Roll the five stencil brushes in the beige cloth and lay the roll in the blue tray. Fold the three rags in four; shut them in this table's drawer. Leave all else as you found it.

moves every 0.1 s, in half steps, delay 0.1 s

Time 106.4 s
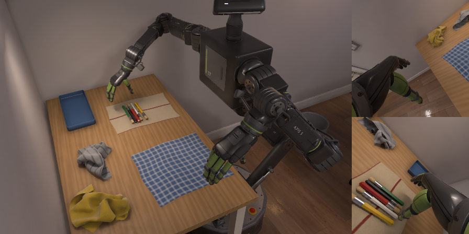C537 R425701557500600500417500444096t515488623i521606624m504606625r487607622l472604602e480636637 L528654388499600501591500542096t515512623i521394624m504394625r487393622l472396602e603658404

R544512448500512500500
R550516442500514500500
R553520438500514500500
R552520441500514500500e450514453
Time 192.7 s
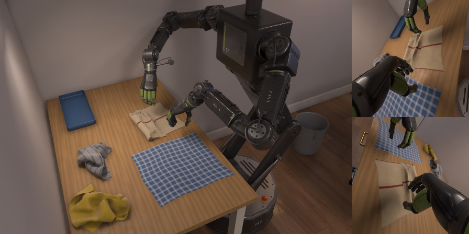C537 R465704551500600500492500400038t515520624i521574625m504574625r487574621l473576609e490636644 L498703505500600500594500467038t515480624i521427625m504427625r487427622l473424609e565664434

R487498488500508500500m500495500r500496500l500496500 L471500509500494500500t500495500i500505500m500505500r500506500l500504500
R483500489500510500500t500504500i500495500m500495500r500496500l500495500 L466502511500492500500t500496500i500505500m500505500r500506500l500505500
R481500490500510500500t500504500i500495500m500495500r500496500l500495500 L460502513500492500500t500496500i500505500m500505500r500506500l500505500
R482502488501510502500m500495500r500496500l500495500 L458500514500492500500t500496500i500505500m500505500r500506500l500505500
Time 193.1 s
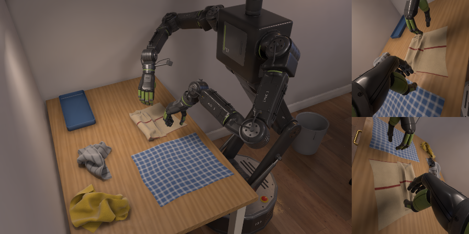C537 R462704549500600500486500401027t515526624i521568625m504568625r487569621l473571609e489637642 L492704507500600500596500470027t515474624i521433625m504432625r487433622l472429609e561665437

R482502486501512502500t500504500i500495500m500495500r500496500l500495500 L458500514501492502500t500496500i500505500m500505500r500506500l500505500
R482502486500512500500t500504500i500495500m500495500r500496500l500495500 L459502512501490502500t500496500i500505500m500505500r500506500l500505500
R480502486500510500500t500504500i500495500m500495500r500496500l500495500 L459504512500492500500t500496500i500505500m500505500r500506500l500506500
R480504488500510500500t500504500i500495500m500495500r500496500l500495500 L460504513498492501500t500495500i500505500m500505500r500506500l500506500
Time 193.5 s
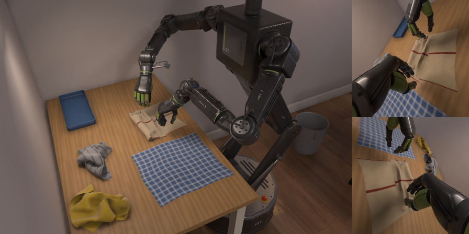C537 R457705547500600500477500403015t515531624i521561625m504561625r487564621l472563609e487639639 L481705510500600501597500477014t515469624i521440626m504440625r487442622l472437609e552666445

R482504488500508500500t500504500i500495500m500495500r500496500l500494500 L465506514498494501500t500495500i500505500m500505500r500506500l500506500
R485504489501506502500t500504500i500495500m500495500r500496500l500494500 L468506512500494500500t500495500i500506500m500505500l500506500
R487504490501504502500t500504500i500495500m500495500r500496500l500494500 L473504508t500495500i500506500m500505500l500506500
R490504491500504500500t500504500i500494500m500495500r500496500 L480504508501498502500t500495500m500505500
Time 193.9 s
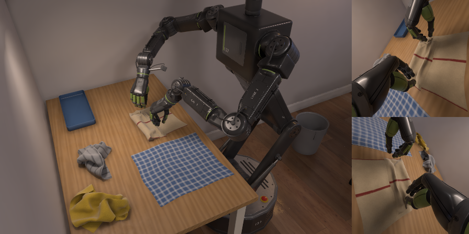C537 R453706544500600500472500404005t515535624i521556626m504555626r487559621l472557609e486641636 L474706513501600500598499481004t515464624i521445626m504445625r487448622l472443609e548667449

R490506491t500504500r500496500l500497500 L485506506t500495500
R493508492t500504500r500496500 L488510507t500497500i500502500m500501500
R495510493t500505500r500495500 L489512504t500491497i500506498m500503499
R495512493t500508498i500495498m500498499 L491514506t502482492i499511495m500505497
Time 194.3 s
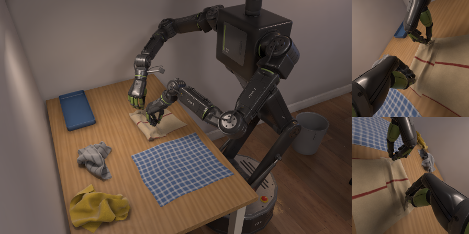C537 R450708543500600500471500404000t515539625i521551626m504551626r487555621l472553610e485642634 L469708514500600500598500482000t515460625i521448626m504449626r487449622l472447609e545667452

R495512493t501516494i499490496m500496498 L493514505t503476489i499513494m500506496
R498512494t502521490i499487494m500494497 L494514502t503476489i498512494m500505497
R499510496t504527486i499484492m500493496 L496512501t504474488i498513494m500506497
R499506498t504526486i499483492 L498508501
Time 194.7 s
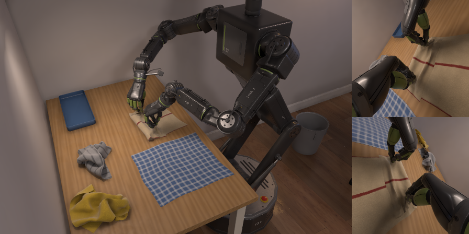C537 R449711542500600500471500404000t514543624i521551626m504549625r487551621l472553609e484644632 L467712515500600500598500482000t514457623i522452625m504451624r487449622l472447609e545668455

R501502497t505528485i499481491m501492496 Lt506470484i500519491m501507496
Lt506471484
Rm502493496 Lt506473485i501519491
L502498499t505477488i498516492m501506497
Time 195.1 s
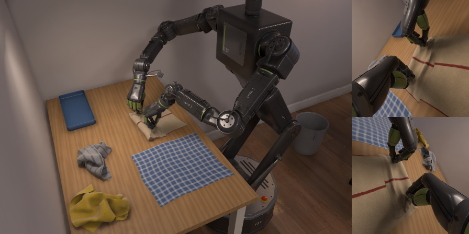C537 R449713541500600500471500404000t514547622i522552626m503549625r487551621l472553609e484645632 L467713515500600500598500482000t514453622i522449626m504451624r487449622l472447609e545668455

Lt505473485i498518491m501508496
R502500499 L502500499i498519491
R504502500 L502502499t505475486i497517492
R506504500 L502506499t505476487m501507496
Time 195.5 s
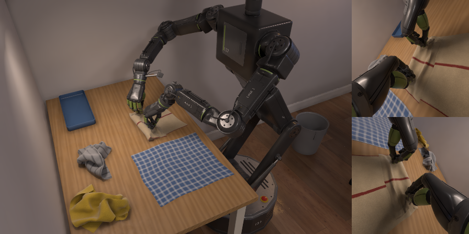C537 R449713541500600500471500404000t515547622i522552626m505549625r487551621l472553609e484645632 L467713515500600500598500482000t513453622i521449625m503450625r487449622l472447609e545668455

R506506500 L502506499t505477488i498517492
R504506500 L502506499
R504508500 L501508497
R507508502 L501508497t505476487i498518492
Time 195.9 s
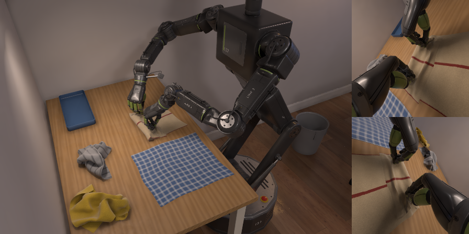C537 R449714541500600500471500404000t515547622i522552626m505549625r487551621l472553609e484645632 L467715515500600500598500482000t513453622i521449626m503450625r487449622l472447609e545669456

R507506502 L502506499
R504502500i497478490m500491496r500496500l500496500 L502504499
R504502499 L502502499t506474486i496520491m501509496r500504500l500503500
R504500499 Ll500504500
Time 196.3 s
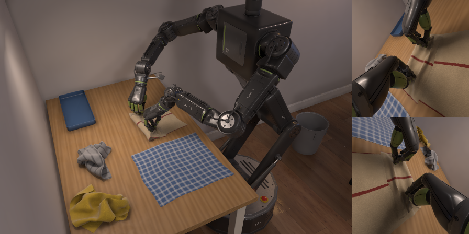C537 R450716542500600500471500404000t515547622i522552626m505549625r487550621l472552610e485646632 L466717515500600500598500482000t514452622i523450625m503450625r487449622l472447609e545669456

hold
L502498499t506474486i496519491m502509496
hold
hold
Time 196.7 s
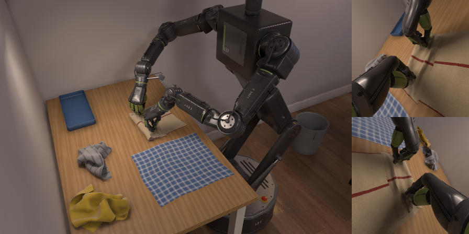C537 R450716542500600500471500404000t515547622i521552626m505548625r487547621l472549609e485646632 L466717515500600500598500482000t513451622i522453625m502452625r487453622l472451609e545669456

R501498497 L499498498m503509495
R499498496 L496500495
R496498495 L495500493
R494500496 L495498493m502510495
R496500495 L495498493
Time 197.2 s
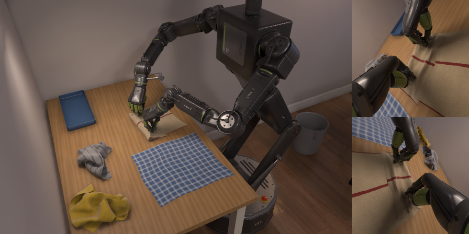C537 R449717541500600500471500404000t515547622i521552626m505548625r487547621l472549609e484646631 L465717514500600500598500482000t513451622i522453624m503451625r487453622l472451609e545669456

R496498495 L494500496
R495498493 L494502496
R493500494 L495500493
R493500494 L494500491
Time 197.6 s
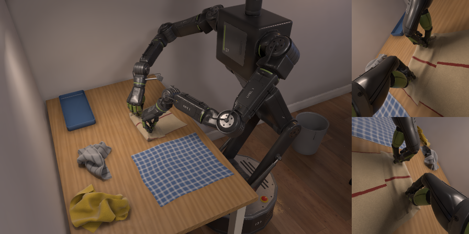C537 R448717540500600500471500404000t515547622i521552626m505548625r487547621l472549609e484647630 L464717514500600500598500482000t513451622i522453624m504451625r487453622l472451609e544669456

R496498495 L494502491
R496500495t504524488i498479491 L494502491
R496500495t503516492i498484493m499495497 L494500491
R494500496t502512495i499486495m499496498 L495500493t506474485
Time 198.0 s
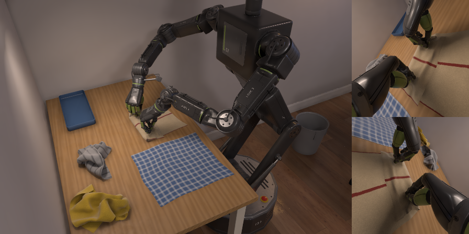C537 R446717539500600500471500404000t515546623i521552626m505548625r487547621l472549609e483647628 L462717513500600500598500482000t513451622i522453624m504451625r487453622l472451609e544668456

R494500496 L495502493
R496498495t502511496i495492497 L495502493
R496498495t502513495i496490496 L495500493
R495500493t503517493i496488495m501495498 L495500493
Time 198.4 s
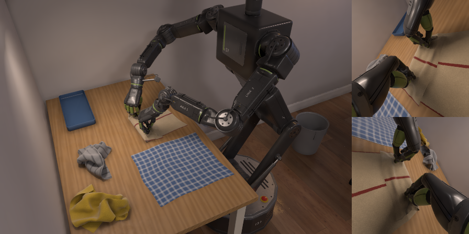C537 R445717538500600500471500404000t514545623i522549625m504547624r487547621l472549609e482648627 L460717511500600500598500482000t513451622i522453624m504451626r487453622l472451609e543667457

R495502493t504520490i497485493 L495500493
R496500495t505523488i497484492m501494497 L495498493
R496500495t505526487i499481491m501493497 L495498493
R496500495t505528485i496482491m501493496 L494498496
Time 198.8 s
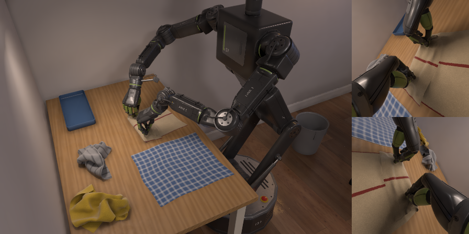C537 R443717537500600500471500404000t514546623i523548625m505546624r487547621l472549609e482648625 L458717510500600500598500482000t513451622i522453624m504451626r487453622l472451609e542667457

R498500494 L494498496
R500500496i496480490 L496498495
R501500497
hold
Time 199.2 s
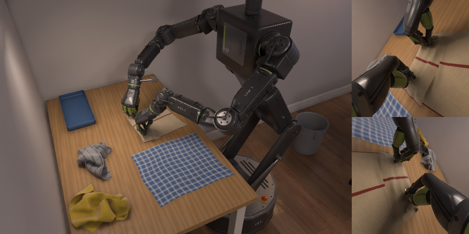C537 R442716537500600500471500404000t516546623i523550626m508547625r487547621l472549609e481648624 L457717509500600500598500482000t513451622i522453624m504451626r487453622l472451609e542667457

hold
R504500499
hold
hold
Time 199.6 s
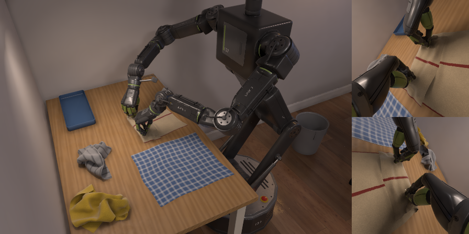C537 R442716536500600500471500404000t516546623i523550625m507547625r487547621l472549609e481648624 L457717509500600500598500482000t513451622i522453624m504451626r487453622l472451609e542667457

hold
hold
hold
hold
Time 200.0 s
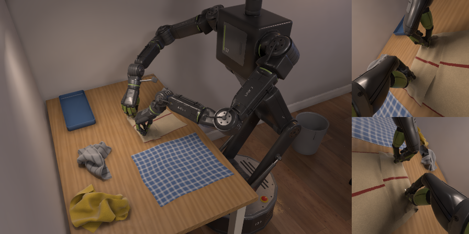C537 R442716536500600500471500404000t516546623i523550625m507547625r487547621l472549609e481648624 L457717509500600500598500482000t513451622i522453624m504451626r487453622l472451609e542667457

hold
hold
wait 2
R504488500 L504486500
R506474500t502519490i497487494m497497497r500505501l499505501 L504474500t505483491i498508496m500504497r499495501l499495501
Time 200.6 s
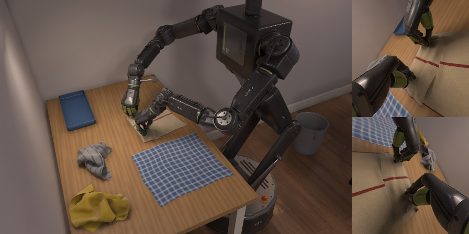C537 R442716537500600500471500404000t516546623i523550625m507547625r487547621l472549609e481648625 L457716509500600500598500482000t513451622i522453624m504451626r487453622l472451609e542666457

R507466502t500496499i499504499m498511501r499518502l498517501 L507464502t503507500i500492501m500491500r499487501l498487501
R512466504t500477502i499520501m499525502r499525501l499525501 L512464504t503523503i500475501m500478500r498473501l499474501
R519468510500496500500t500470503i498524501m499526501r500525501l501524499 L520468507500504500500t503530503i500475501m499473502r500479500l501475499
R526472518500488500500i500522500m499518500r501513499 L533474513500508500500t502527503i500482500m500482500r501487499
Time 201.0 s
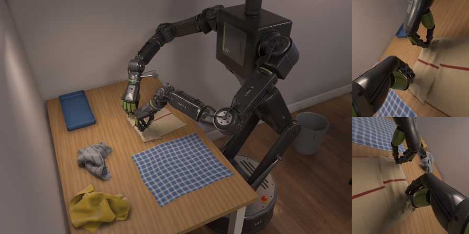C537 R443710537500600500471500404009t515537623i523559626m505562626r486566623l470568611e481646627 L459710510500600500598500482008t515461623i522440626m504438626r486435623l470433611e541665455

R538476530500482500500i498512499m499509499r501507499l502507498 L550476519500514500500t500515500i499490499m500491499r502492498
R549476539500476500500t500495500 L563478525500520500500r501495499
R559478548500470500500 L576476528500524500500t500503500
R564480554500466500500l500501500 L583476532500526500500e521496472
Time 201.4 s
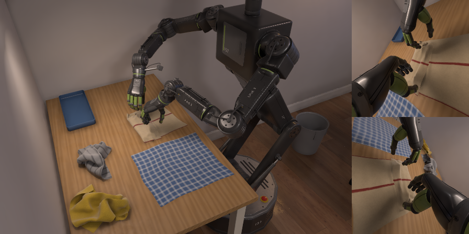C537 R452705544500600500486500401043t515518625i521576625m504576625r487577622l472578609e484642634 L470706514499600500596500470043t515482624i521425625m503424625r488424622l472422609e545665451

R566480560500464500500 L590480533499530498500
R569482561500462500500 L593482535499530498500
R568484559501462497500 L591484535502530499500
R567486557501462497500 L589484536502530499500
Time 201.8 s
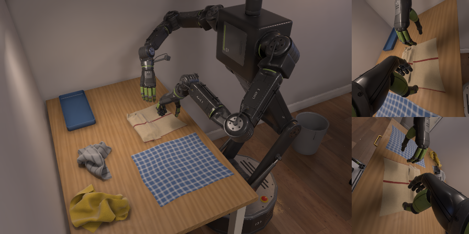C537 R466702557499600499513500401044t515517625i521576625m504576625r487577622l472579609e492636645 L489701522499600500587500451044t515483624i521424625m504423625r487423622l472422609e550665446

R562488553502466499500 L581486533499528498500
R555490547502470499500 L573490527499524498500
R545492538501474497500 L560492522500520500500
R535494529499480498500 L547494516500516500500
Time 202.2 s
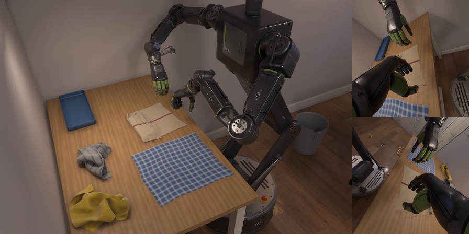C537 R478699569499600500536500407044t515517625i521576625m504576625r487577622l472579609e498630653 L505699529500600500576500435044t515483624i521424625m504423625r487423622l472422609e553666444

R519496516500490500500 L527496509
R508498505
hold
hold
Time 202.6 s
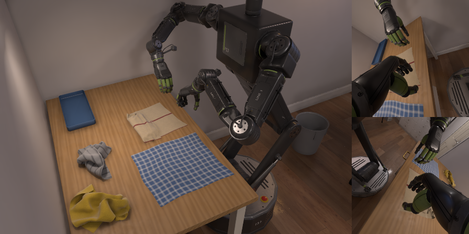C537 R481699572500600499542500409044t515517625i521576625m504576625r487577622l472579609e501627655 L510698530500600500573500431044t515483624i521424625m504423625r487423622l472422609e555667443

L502500499500502500500
R502508499e497508499 L503508501e495504498
R502524499e497524499 L502524499e495520498
R502538499e497540499 L502538499e497538499
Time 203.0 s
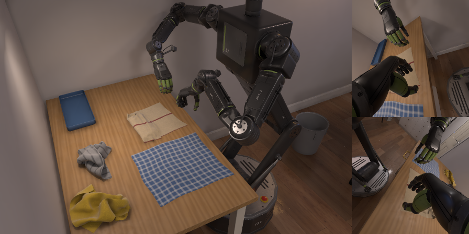C537 R481702572500600500542500409044t515517625i521576625m504576625r487577622l472579609e501630655 L510701530500600500572500431044t515483624i521424625m504423625r487423622l472422609e554668443

R502540499e499544498 L502540499e498544501
R502532499e500538500 L502534499e498538501
R502516499e500522500 L502518499e497522499
hold
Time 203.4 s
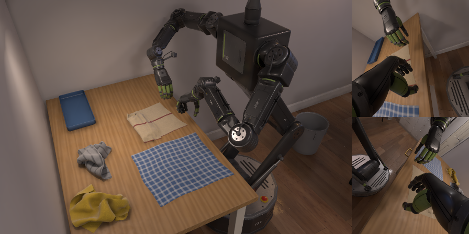C537 R481709572500600500542500409044t515517625i521576625m504576625r487577622l472579609e501637655 L510709530500600500572500431044t515483624i521424625m504423625r487423622l472422609e554676443

hold
hold
R504500499
hold
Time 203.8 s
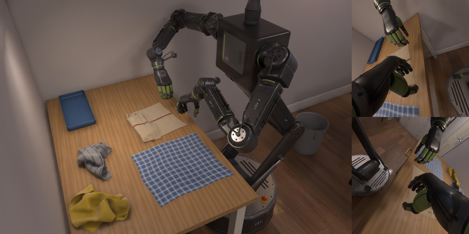C537 R481709572500600500542500409044t515517625i521576625m504576625r487577622l472579609e501637655 L510709530500600500572500431044t515483624i521424625m504423625r487423622l472422609e554676443

B506500500
B518501499
B531501499
B538501499
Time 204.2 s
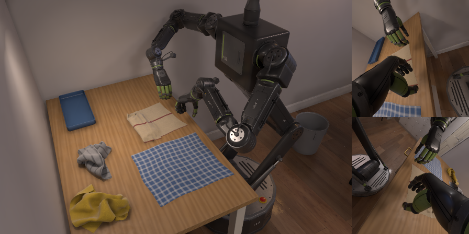C537 R478708570499600499542500409044t515517625i521576625m504576625r487577622l472579609e498637654 L507708529499600499572500430044t515483624i521424625m504423625r487423622l472422609e551676442

B536500499
B526500499
L510494503500500500500
hold
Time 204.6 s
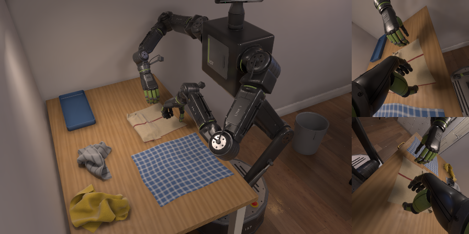C537 R463709563500600500542500409044t515517625i521576625m504576625r487577622l472579609e485637648 L492709522501600500572499430044t515483624i521424625m504423625r487423622l472422609e537676435

hold
hold
hold
hold
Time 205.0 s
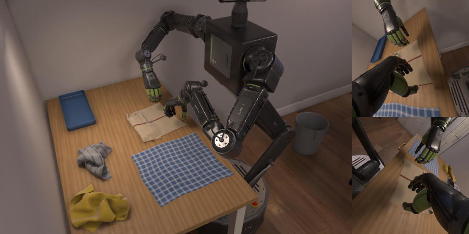C537 R466709565499600499541500409044t515517625i521576625m504576625r487577622l472579609e486637648 L495708523500600500572500430044t515483624i521424625m504423625r487423622l472422609e537676436

L499500498
hold
hold
R509504501t500505500i500496500m500495500r500495500l500495500 L508504505t500495500i500504500m500505500r500505500l501505500
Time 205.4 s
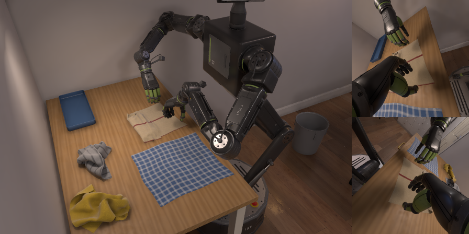C537 R465709564500600500542500409044t515517625i521576625m504576625r487577622l472579609e485637648 L494708523500600500572500430044t515483624i521424625m504423625r487423622l472422609e537676435

R514510503 L511512511501498502500
R517516504i500496500 L512518515501496502500i500504500
R519518505t500507499i500497500 L515520518501494502500t500493499i500502500l500501500
R521518505500502500500t500501500i500501500 L516522519501494502500t500499500
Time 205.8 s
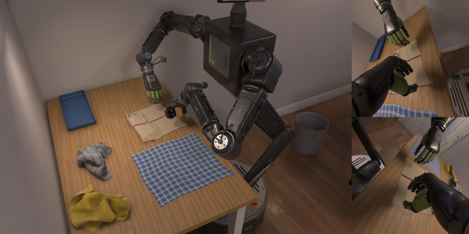C537 R468712565500600499542500409034t515522625i521572625m504571625r487572622l472574609e486637649 L496712526499600500574501432034t515478624i521428625m504428625r488428622l473426609e539679438

R522518506i500499500 L515522518t500494499i500502500m501502500
R517518504 L514520514501498502500t500502500i500500501m501500500
R511516502i500499500 L511518511
R507512502 L506516504500498500500i500499500m500499500
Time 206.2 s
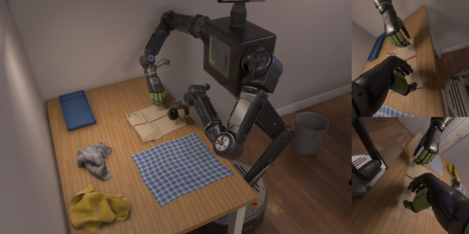C537 R472717566500600499541500409033t515523625i521571625m504571625r487572622l472574609e487637649 L499717529498600501575502434032t515476624i521429626m504429625r488428622l473426609e541683441

R503510501 L503514501t500502501
R502508499 L502510499
R501508497 L502508499
R502506499 L501506497
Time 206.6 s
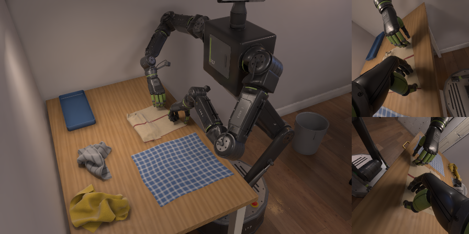C537 R472719567500600499541500409033t515523625i521571625m504571625r487572622l472574609e487638649 L499719530499600500575501434034t515478625i521429625m504428625r488428622l473426609e542684441

R502504499 L502504499
L502502499
hold
hold
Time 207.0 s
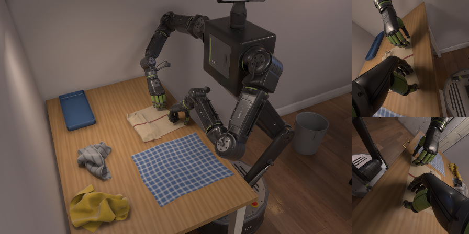C537 R472720567500600499541500409033t515523625i521571625m504571625r487572622l472574609e487639649 L499720530499600500575501434034t515478625i521428625m504428625r488428622l473426609e542684441

hold
R502502499 L502502499
R502504499 L502506499
R502506499 L502508499
R501506497 L501510497
R502508499
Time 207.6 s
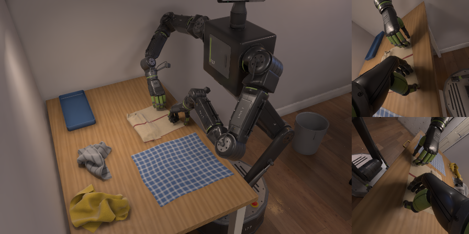C537 R472720567500600499541500409033t515523625i521571625m504571625r487572622l472574609e487639648 L499721530499600501575501434034t515478625i521429625m504428625r488428622l473426609e543685441

R502508499
L501508497
R502506499
hold
Ri501501501 Li501500500
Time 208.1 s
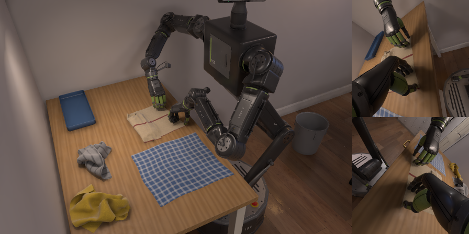C537 R472721566500600500541500409034t515522625i521570625m504571625r487572622l472574609e486639648 L499721530499600500575501434034t515478624i521428625m504428625r488428622l473426609e542685442

Ri501502501 Lt500499500
hold
L501506497
Rt500501499 Lt501499500i500501501
hold
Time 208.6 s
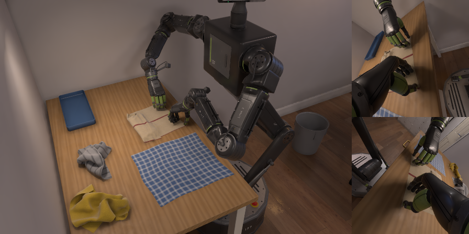C537 R472720566500600499541500409034t515522625i521570625m504571625r487572622l472574609e486639648 L499721530499600500575501434034t515478624i521429625m504428625r488428622l473426609e542685442

hold
Ri500503501
Rt499500500 Li500499500
Ri500504501
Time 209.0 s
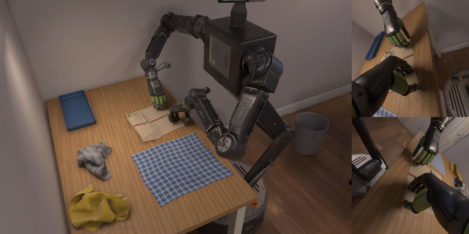C537 R472721566500600499541499409033t515523624i521570625m504571625r487572622l472574609e486639648 L499721530498600501575502434034t515478624i521430626m504428625r488428622l473426609e543685441

Rt499500501
R501504502500500500500t500503500i500496500m500495500r500494500l500494500 Lt500495500i500506500m500505500r500505500l500505500
R501506502t500504500i500495500 L501508497
R502506499499500498500t500504500m500495500r500494500 Lt500495500m500505500r500505500
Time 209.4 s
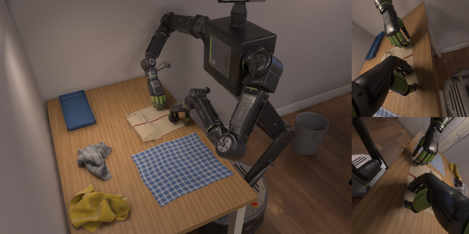C537 R472720566500600498541498409029t515524624i521569626m504568625r487568622l472570609e487639649 L499721530498600501575502434029t515475625i521431626m504432625r488432622l473430609e543685441

R501506497i500494499m500495500r500494500l500495500 L501508497t500495500i500503499m500505500r500505500l500505500
R503506497t500503500i500494499m500495500r500494500l500495500 L499508498t500495500m500505500r500505500l500505500
Rt500504500i500494500m500495500r500494500l500495500 L498508501t500495500m500505500r500505500l500505500
R504506494m500495500r500494500l501495500 L496508501t500494500m500505500r500505500l500505500
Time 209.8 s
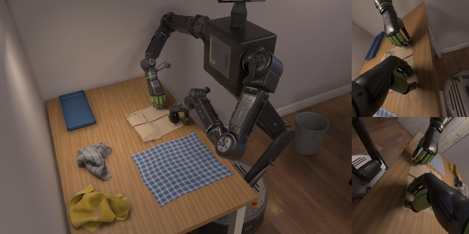C537 R472721566500600498540498409022t514525624i521563625m504562625r487561622l472564609e486639648 L498721530499600501575501434023t514474625i521434625m504438625r488438622l472435609e542685442

R503506492t501505500i500496500m500495500r500494500l500495500 L496508500t501493499m500505500r500505500l500505500
R503506492t501500500i500495500m500495500r500494500l500495500 L496508500t501491499i500499500m500505500r500505500l500505500
R504506494i500495500m500495500r500494500l500496500 L494508500t501490499m500505500r500505500l500505500
R504506494i500495500m500495500r500494500l500495500 L494506502m500505500r500505500l500505500
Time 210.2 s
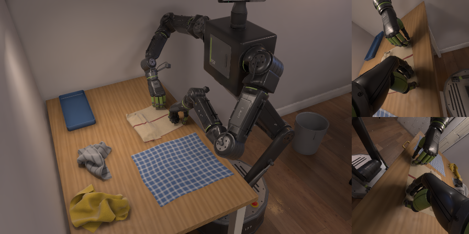C537 R472720565500600499541498409017t514524625i521558626m504556625r487554622l472559609e486640648 L498721531499600500575501434017t514470625i521433625m504443625r487443622l472441609e541685443

R504506494i500495500m500495500r500494499l500495500 Lt501492499m500505500r500505500l500506500
R504506494i500495500m500495500r500495499l500495500 L496508501t500492499m500505500r500506500l500506500
R504506494i500495500m500495500l501495500 L496508501m500505500r500506500l500506500
R504506494i500494499m500495500l501495500 L496508501t500493499m500505499r500505500
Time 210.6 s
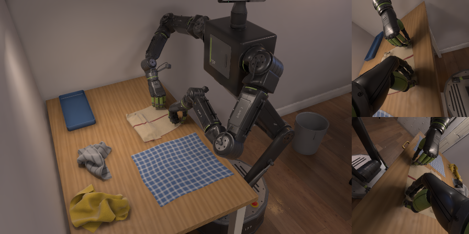C537 R473720564500600498541498409012t515524625i521552626m504550626r487548621l472553609e486640648 L497721532499600500575501434009t514465625i521433625m504449626r487450622l472448610e541685443

R504506494t500506500i500497500m500499500 L496506501t501493499
Rt502518496i499493497m500497498 L496506501t501492499m500503500
Rt503532491i499488495m501494497l500499500
Rt505539485i498484492m501491495 L499508498t501492499
